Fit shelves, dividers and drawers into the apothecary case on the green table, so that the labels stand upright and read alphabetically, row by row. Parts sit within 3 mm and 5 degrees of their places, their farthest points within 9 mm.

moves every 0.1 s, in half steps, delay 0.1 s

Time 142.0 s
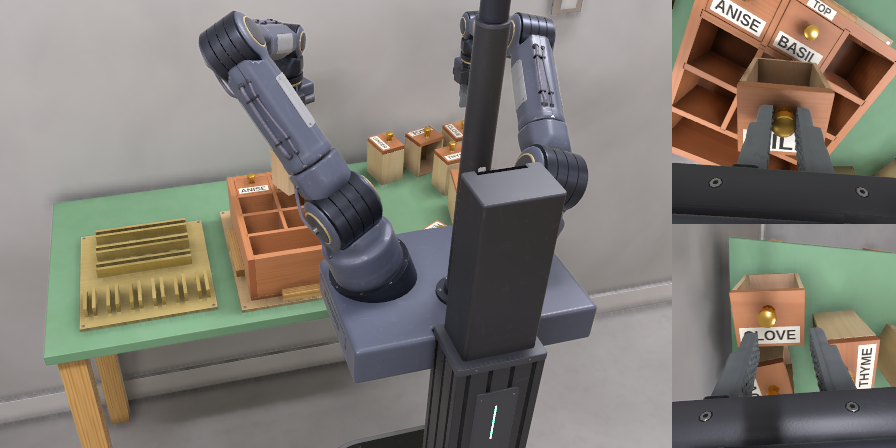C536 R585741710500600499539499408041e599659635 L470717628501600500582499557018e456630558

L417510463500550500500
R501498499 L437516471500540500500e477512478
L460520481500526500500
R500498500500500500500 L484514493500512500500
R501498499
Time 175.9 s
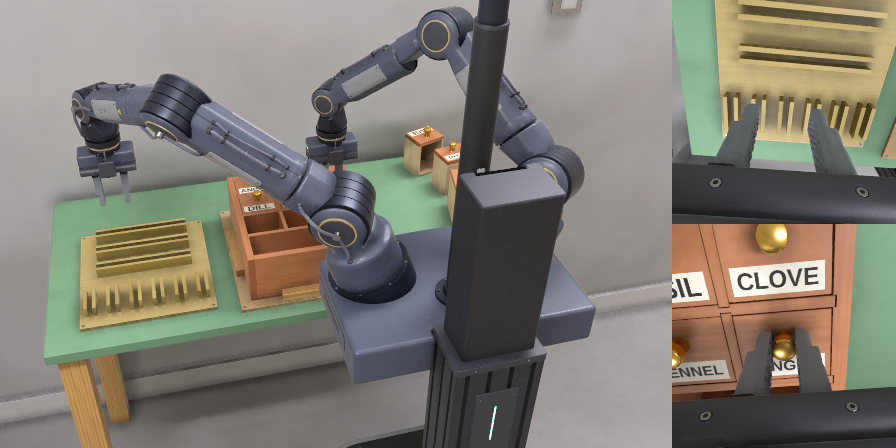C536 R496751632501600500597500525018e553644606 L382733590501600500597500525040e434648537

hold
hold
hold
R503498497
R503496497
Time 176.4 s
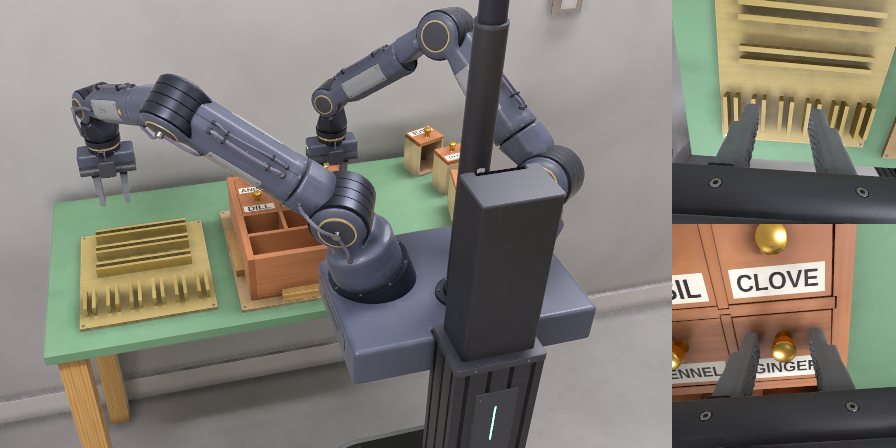C536 R496751632501600499597500525040e553645606 L382733590501600500597500525040e434648537

R503482497
R504466498
R521448498500506503500
R547440497501514501500
R576450498500524500500
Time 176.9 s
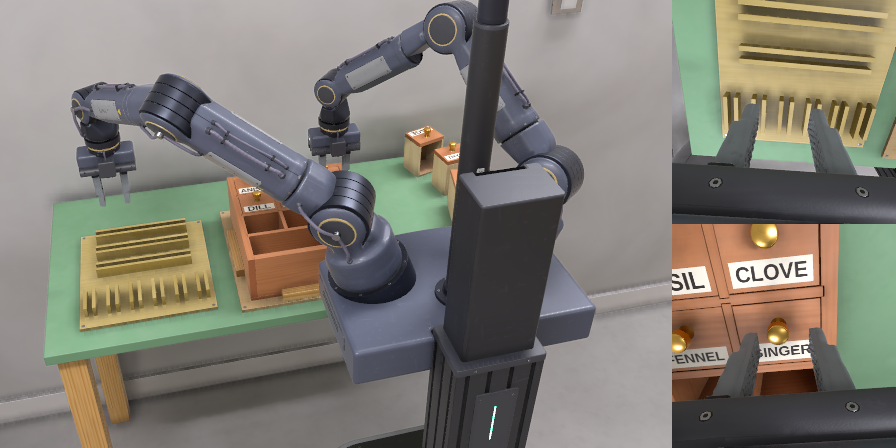C536 R499744632500600500597500522040e556641605 L382733590501600500597500525040e434648536

R597476496500532500500
R610494497500536500500
R612500495500536500500
R613500497499536499500
R614500495499536499500
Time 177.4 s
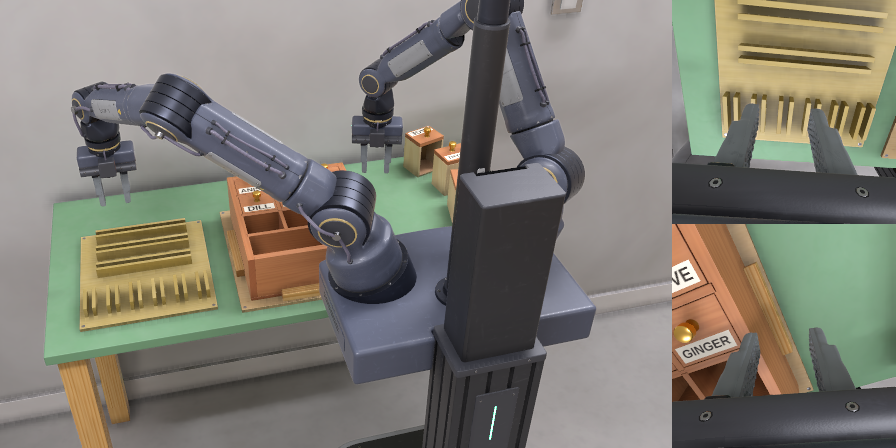C536 R525739632500600500600500493040e572628600 L382733590501600500597499525040e434648537

R612502495500536500500
R612502495500536500500
R610502497501536499500
R610502497501536499500
R610502497500536500500
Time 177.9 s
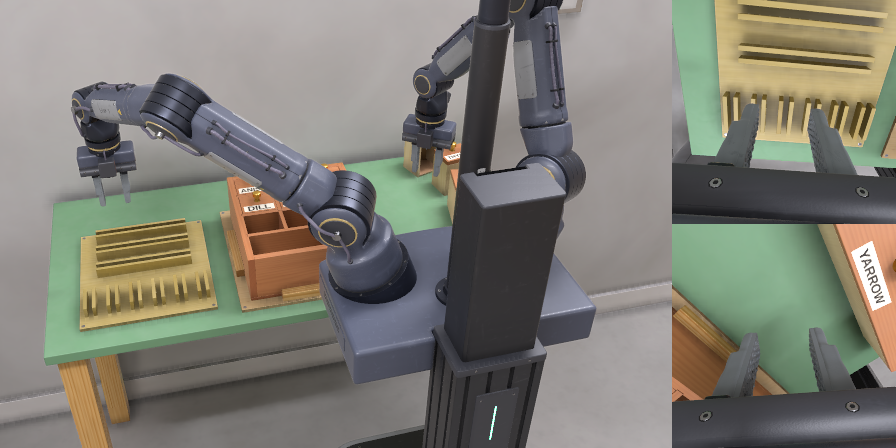C536 R553740632500600500592500462040e587621596 L382733590501600500597500525040e434648537

R613500497500536500500
R610500497500534500500
R613502497499536499500
R610502497500536497500
R610502497501536499500
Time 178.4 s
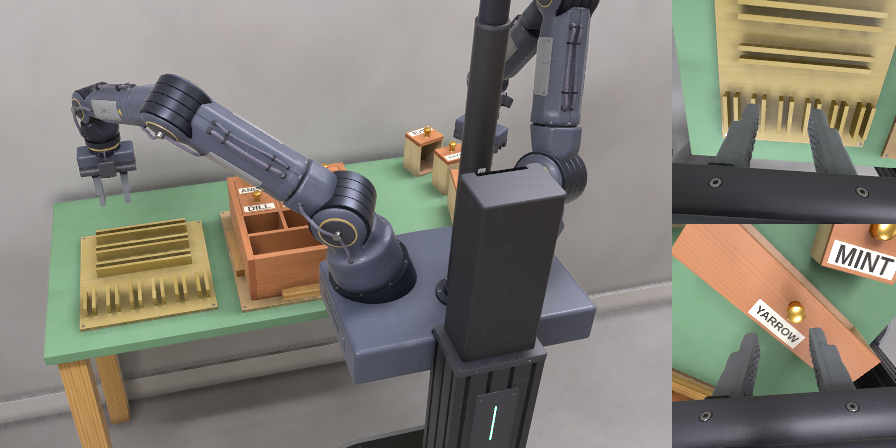C536 R582740631499600500575500434040e603618591 L382733590501600500597500525040e434648537

R607502497500534500500
R603502495500532500500
R583502496501526499500
R559500498501518499500
R534500499500510500500
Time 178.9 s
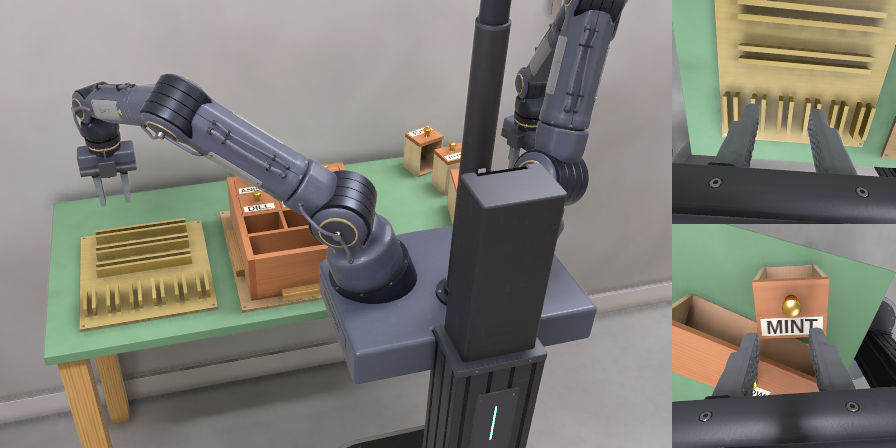C536 R606741631500600501554501416040e614618587 L383732590501600500597500525040e434648537

hold
hold
hold
hold
hold
R501500499
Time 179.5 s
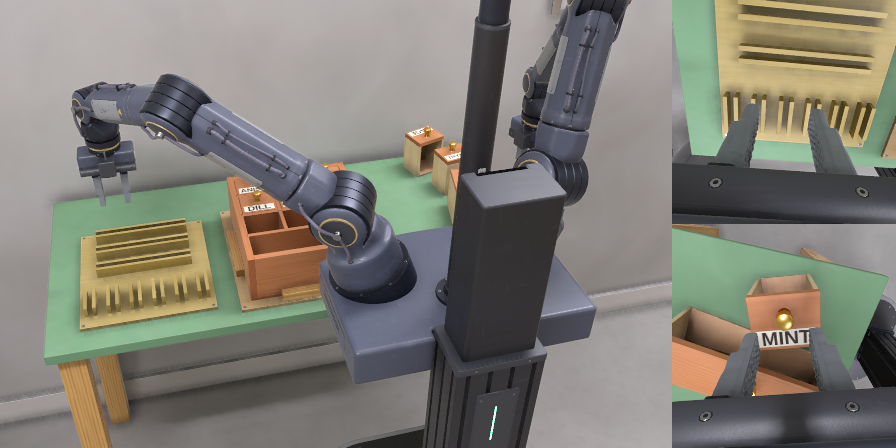C536 R609741631500600500552501414040e615618586 L382733590501600500597500525040e434648537

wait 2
R501518499
R501538499
R501548499
R501548499
R501544499
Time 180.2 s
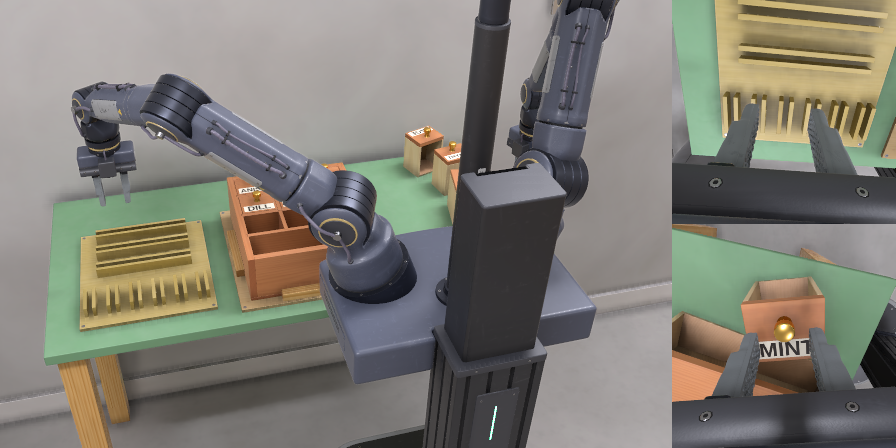C536 R609749631500600500552500414040e612620593 L382733590501600500597500525040e434648537

R501536499
R501520499
hold
hold
R501500499500500500460
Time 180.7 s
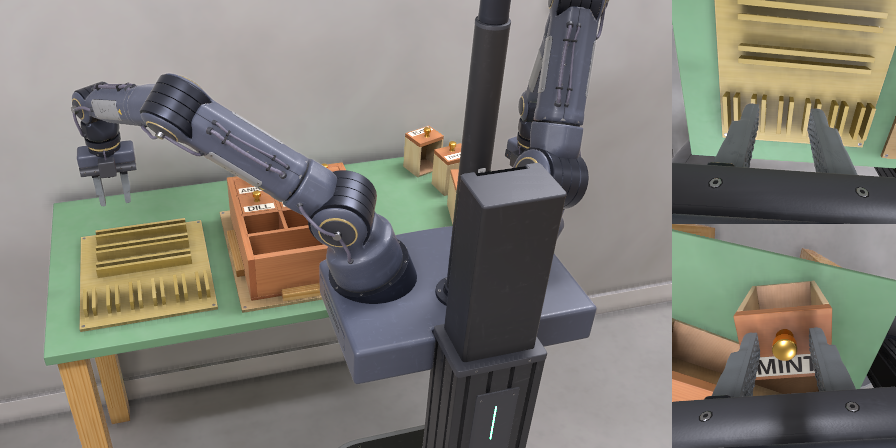C536 R609755631500600500552501415040e610624601 L382733590501600500597500525040e434648537

hold
hold
hold
hold
hold
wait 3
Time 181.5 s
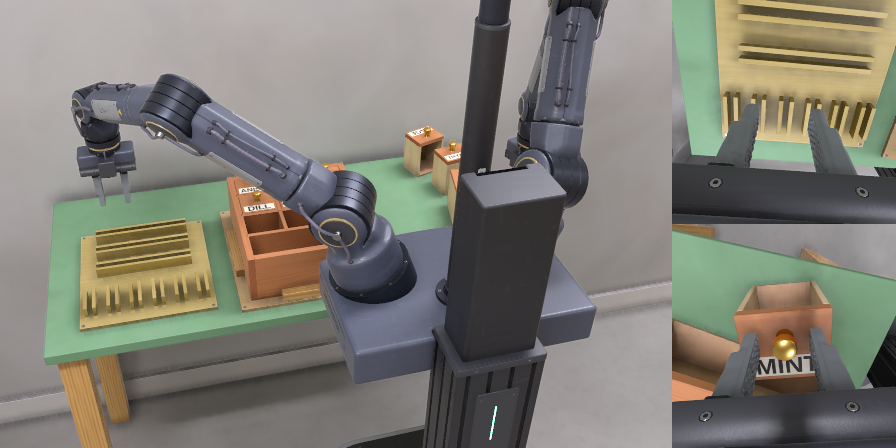C536 R609755631500600500552500415037e610624601 L382733590501600500597500525040e434648537

hold
hold
hold
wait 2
R504476498
R504450498
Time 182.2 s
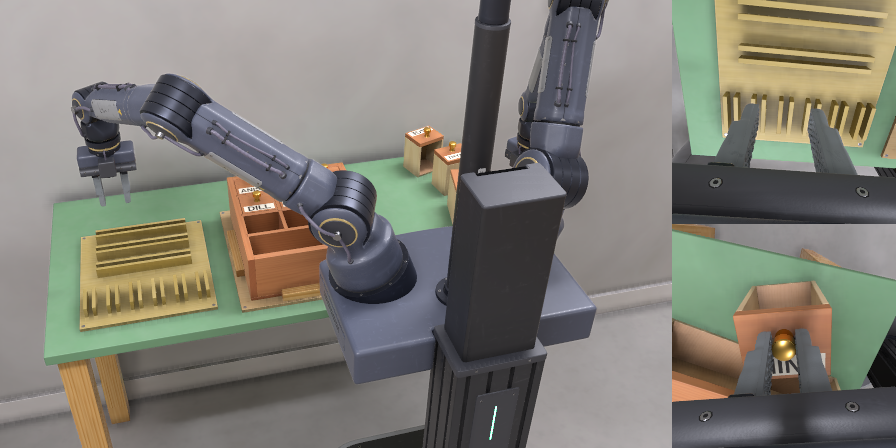C536 R609755631500600500552500415018e610624601 L382733590501600500597500525040e434648537

R501418499
R501400499
R501390499
R499386499
R477400495500494500500
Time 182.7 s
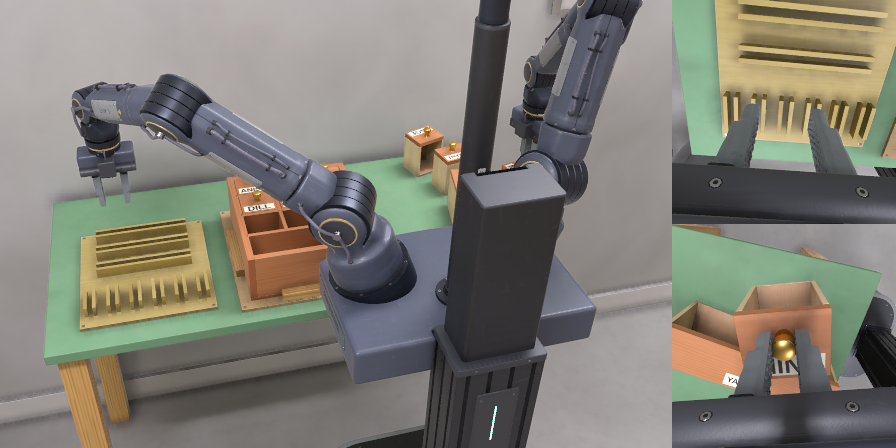C536 R609731631500600501552501415018e618617580 L382733590501600500597500525040e434648537

R449422490500488500500
R420452485499480499500
R399478482500474500500
R389494478500472500500
R385498477500472500500
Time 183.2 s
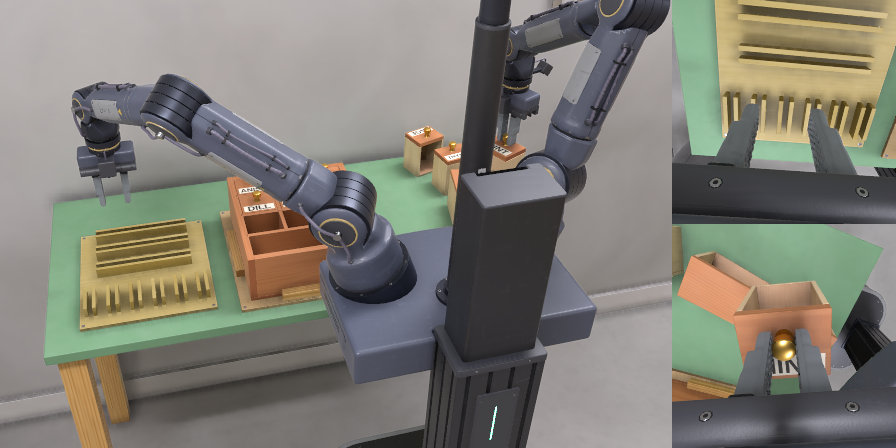C536 R590717628500600501565500424018e624616570 L382733590500600500597500525040e433648537

R388500476499472501500
R386500478500472503500
R388500479500472503500
R386500478500472503500
R390498479499474501500
